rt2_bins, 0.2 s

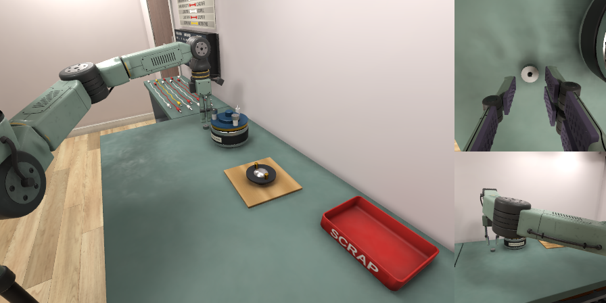R 817 186 58, 0 0 -100, -43 -90 0, 35. Base. Camera 319 -465 403, 58 61 -54, 71 -70 -4

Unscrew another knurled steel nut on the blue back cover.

0 127 121 161 128 128 105 181 128 128 128
